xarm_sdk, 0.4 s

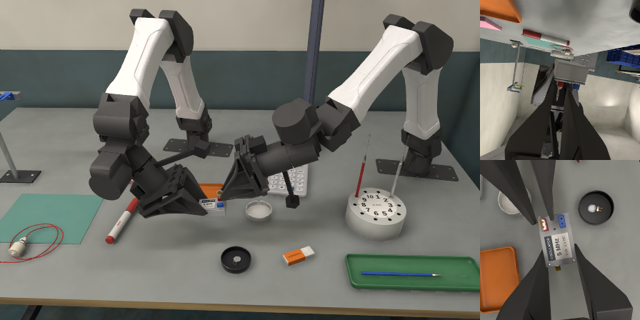R 396 -184 89, -7 54 -84, 99 16 2, 34. L 380 -139 110, 19 -91 -37, 98 21 0, 15. Camera 939 4 589, -81 -17 -57, -19 98 -1
right.set_servo_cartesian([396.3, -184.4, 89.0, 178.3, -33.0, 100.1])
right.set_gripper_position(388)
left.set_servo_cartesian([379.9, -139.3, 110.5, 179.8, 68.4, 101.7])
left.set_gripper_position(172)

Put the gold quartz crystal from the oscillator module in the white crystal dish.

right.set_servo_cartesian([396.4, -184.5, 89.0, 178.3, -33.0, 100.1])
right.set_gripper_position(275)
left.set_servo_cartesian([380.6, -142.4, 110.4, 179.9, 68.7, 101.1])
